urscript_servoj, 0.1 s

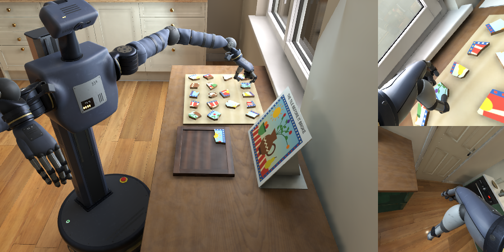R joints 110 78 -70 125 -91 95 -134, 420 -320 313, 0 0 -100, 100 0 0, 96, tips 15 -12 123, 21 106 124, 4 106 125, -13 107 122, -28 104 102. L joints 84 100 -99 59 117 -45 -31, 349 791 58, 0 -1 -100, -94 -34 0, 34, tips 15 -13 110, 15 -81 111, 6 -43 74, -10 -40 66, -21 -39 59. Torso joints 593. Base. Camera 1071 -532 891, -51 60 -61, 77 64 -1
servoj([1.9178, 1.3635, -1.2152, 2.1794, -1.5846, 1.6573, -2.3369]) # right
rq_move(0) # right
set_thumb([0.015, -0.012, 0.123]) # right
set_index([0.021, 0.106, 0.124]) # right
set_middle([0.004, 0.106, 0.125]) # right
set_ring([-0.013, 0.107, 0.122]) # right
set_little([-0.028, 0.104, 0.102]) # right
servoj([1.4689, 1.7475, -1.7254, 1.0368, 2.0489, -0.7791, -0.5448]) # left
rq_move(164) # left
set_thumb([0.015, -0.013, 0.110]) # left
set_index([0.015, -0.081, 0.111]) # left
set_middle([0.006, -0.043, 0.074]) # left
set_ring([-0.010, -0.040, 0.066]) # left
set_little([-0.021, -0.039, 0.059]) # left
set_torso([0.593])
set_base([0.000, 0.000, 0.0000])

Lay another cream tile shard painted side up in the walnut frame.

servoj([1.4268, 1.7129, -1.7519, 0.9642, 2.0266, -0.7128, -0.4103]) # left
set_ring([-0.010, -0.040, 0.065]) # left
